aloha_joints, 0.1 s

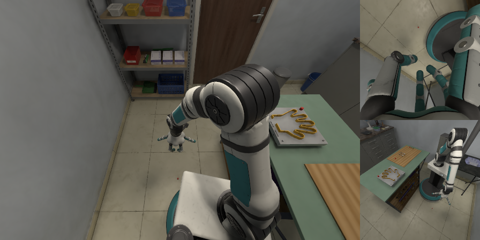R joints -44 26 125 6 33 -150, 340 292 786, -9 -1 -100, -98 -15 9, 30, tips 0 -23 146, 111 -36 131, 14 19 147, -14 19 147, -113 -36 129. Torso joints 606. Base. Head 12 54. Camera 13 203 1542, 57 11 -81, 20 -98 0
[-0.771, 0.457, 2.180, 0.097, 0.577, -2.610, 0.19, 0.000, -0.023, 0.146, 0.111, -0.036, 0.131, 0.014, 0.019, 0.147, -0.014, 0.019, 0.147, -0.113, -0.036, 0.129, 0.606, 0.000, 0.000, 0.000, 0.201, 0.949]

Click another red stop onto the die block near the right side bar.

[-0.772, 0.445, 2.181, 0.096, 0.588, -2.606, 0.19, 0.000, -0.023, 0.146, 0.114, -0.037, 0.128, 0.014, 0.019, 0.147, -0.014, 0.018, 0.147, -0.113, -0.036, 0.129, 0.581, 0.000, 0.000, 0.000, 0.202, 0.949]
